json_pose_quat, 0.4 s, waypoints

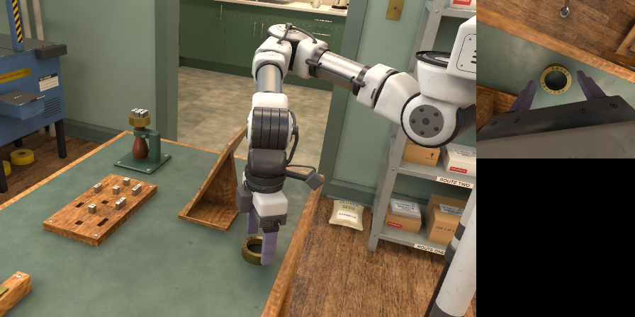R 439 279 30, -2 -2 -100, -74 67 0, 80. Base. Camera 169 831 497, 46 -77 -44, -83 -55 8
{"arm": {"position": [0.439, 0.279, 0.030], "rotation": [0.015, 0.404, -0.915, 0.005], "gripper": 0.080}, "base": [0.000, 0.000, 0.000]}

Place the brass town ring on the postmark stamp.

{"arm": {"position": [0.439, 0.279, 0.019], "rotation": [0.014, 0.474, -0.880, 0.007]}}
